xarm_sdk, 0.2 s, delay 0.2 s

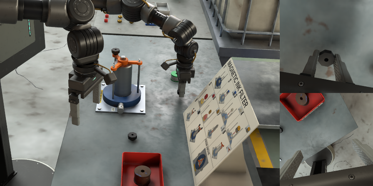R 564 -266 283, 0 0 -100, 0 -100 0, 110. L 675 352 31, 0 0 -100, -42 91 0, 33. Base. Camera 1039 -1116 947, -30 80 -53, 92 38 5
right.set_servo_cartesian([563.9, -266.2, 282.7, -180.0, 0.1, 0.0])
right.set_gripper_position(850)
left.set_servo_cartesian([675.4, 352.0, 31.3, 180.0, 0.3, -155.2])
left.set_gripper_position(251)
base.move(0.0, 0.0, 0.0)

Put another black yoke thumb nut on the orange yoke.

right.set_servo_cartesian([563.3, -266.5, 283.0, -180.0, 0.0, 0.0])
left.set_servo_cartesian([643.5, 333.0, 121.5, 180.1, 0.0, -109.3])
left.set_gripper_position(3)
